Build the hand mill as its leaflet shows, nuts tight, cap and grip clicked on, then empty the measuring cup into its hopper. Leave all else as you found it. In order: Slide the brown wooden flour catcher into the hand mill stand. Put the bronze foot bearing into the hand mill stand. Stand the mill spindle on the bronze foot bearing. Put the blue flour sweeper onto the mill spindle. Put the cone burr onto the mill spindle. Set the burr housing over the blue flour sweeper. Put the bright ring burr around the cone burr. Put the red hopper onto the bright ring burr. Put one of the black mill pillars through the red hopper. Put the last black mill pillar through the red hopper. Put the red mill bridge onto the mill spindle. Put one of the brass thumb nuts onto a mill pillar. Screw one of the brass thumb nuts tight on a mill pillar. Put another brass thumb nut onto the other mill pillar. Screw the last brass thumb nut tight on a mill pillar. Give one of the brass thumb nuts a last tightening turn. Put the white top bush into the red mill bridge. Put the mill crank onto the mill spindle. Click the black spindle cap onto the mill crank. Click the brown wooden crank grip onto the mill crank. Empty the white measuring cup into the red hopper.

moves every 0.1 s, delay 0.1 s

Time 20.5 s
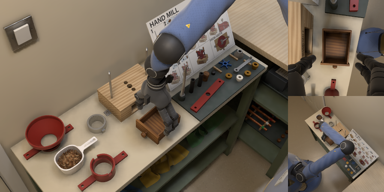C551 R510754431500600500572500431122t500427677i515572678m485572678e590614487

R499522499e490530518
R501519499
R501516499
R501509498
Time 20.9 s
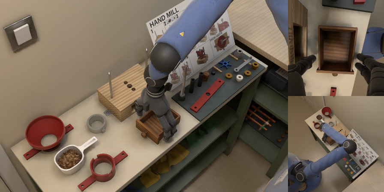C551 R510764432500600500572500431122t500427677i515572678m485572678e585624492

hold
hold
Rt500506500i500495500m500495500
Ri500494500m500494500
Ri500494500m500494500
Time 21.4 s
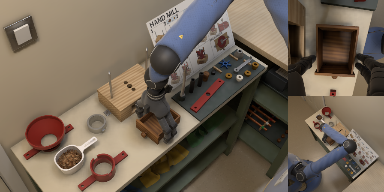C551 R510765432500600500572500431120t500428677i515571678m485571678e584626493

Ri500494500m500494500
Ri500494500m500494500
R500499499t500501500i500494500m500494500
Rt500503500i500494500m500494500
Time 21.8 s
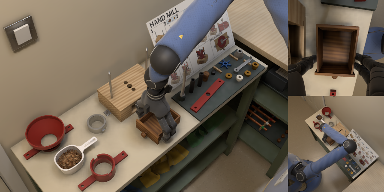C551 R510765432500600500572500431108t500433677i515563678m485563678e584626493

Rt500504500i500494500m500494500
Rt500504500i500494500m500494500
Rt500504500i500494500m500494500
Ri500497500m500497500
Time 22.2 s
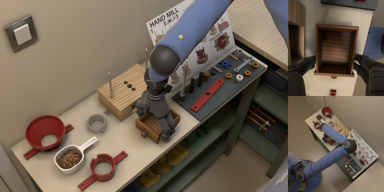C551 R510765432500600500572500431098t500436677i515556678m485556678e583626493

Rt500514500i500490500m500490500
Rt500524499i500483499m500483499
Rt500527499i500480499m500480499
Rt500529497i500477498m500477498
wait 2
R505492500500497500500
R510486502500492500500
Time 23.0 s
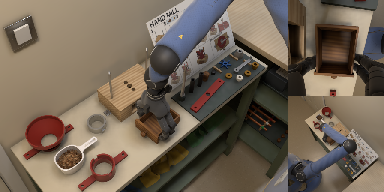C551 R510765432500600500573500431094t500439676i515555678m485555678e583626493

R513488503500483500500
R514494504500474500500e515496504
R512498504500470500500e512496503
R509498503500469500500e509500504
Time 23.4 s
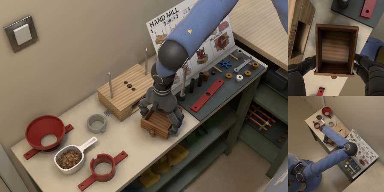C551 R516762434500600500590500456094t500439676i515555678m485555678e590623494

R507499502501468499500e506515512
R504499501501468500500e504516512
R501499501500468500500e503506505
R500498499501468500500
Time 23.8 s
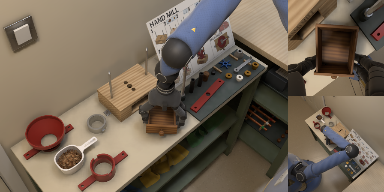C551 R518762435500600500600500503094t500439676i515555678m485555678e593626497

R500499499501468500500
R500498500501469500500e501498499
R501498501500470499500
R501498501500473500500
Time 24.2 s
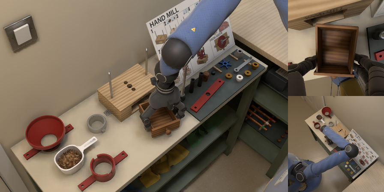C551 R518762435500600500588500548094t500439676i515555678m485555678e593625496

R498500504500482500500e502500501
R496502506501491500500
R496501504
hold
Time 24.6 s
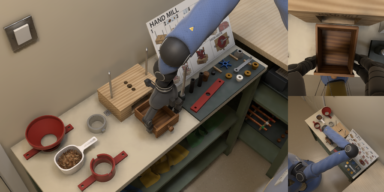C551 R517763437500600500574500568094t500439676i515555678m485555678e593624496

hold
hold
hold
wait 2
R500499500500499500500
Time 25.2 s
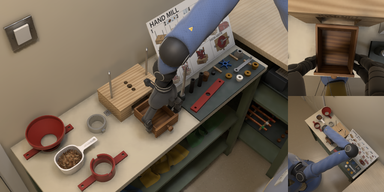C551 R517763438500600500574500567094t500439676i515555678m485555678e593624496

R499499501
R499499502
R499499503500500501500e504510508
R498499503e504515511
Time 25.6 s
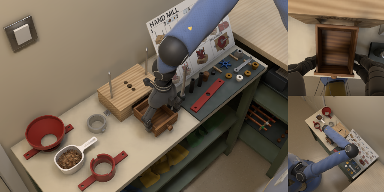C551 R516763439500600500573500568094t500439676i515555678m485555678e593625496

R498499503e502516510
R497499502e500512507
R497498502
R497498502
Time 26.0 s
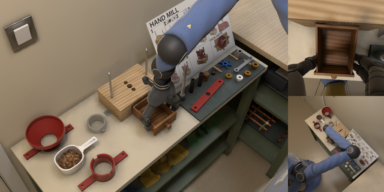C551 R515763440500600500573501568094t500439676i515555678m485555678e594630500

R497499502
R497499502
R497498502
R498498502
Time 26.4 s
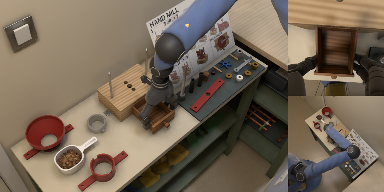C551 R514763442500600500573501568094t500439676i515555678m485555678e594630500

hold
hold
hold
R495498504
R489499511
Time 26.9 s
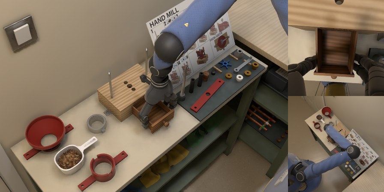C551 R513763443500600500573501568094t500439676i515555678m485555678e594630500

R486499514
R486499514
R487498513
R489498511
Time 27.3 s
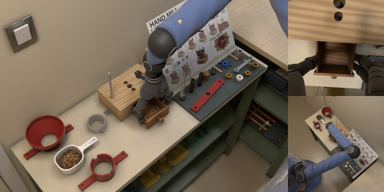C551 R508763448500600499573501568094t500439676i515555678m485555678e593632501

R493498506
hold
hold
hold
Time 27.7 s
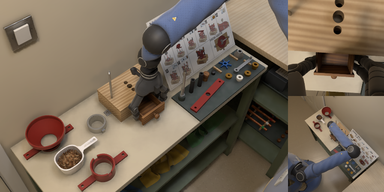C551 R505763452500600500573501568094t500439676i515555678m485555678e592632501

Rt500515500i500489500m500489500
Rt500500499i500499500m500500501
Rt500498500i500501500m500501500
Rt500497500i500502500m500502500
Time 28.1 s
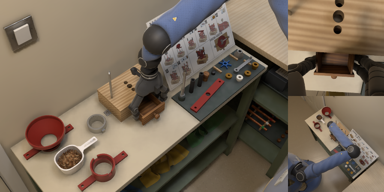C551 R505763452499600500573501568095t500438676i515556678m485556678e592632501

Rt500497501i500503500m500503500
Rt500494500i500510500m500510500
Rt500488500i500515500m500515500
Rt500492500
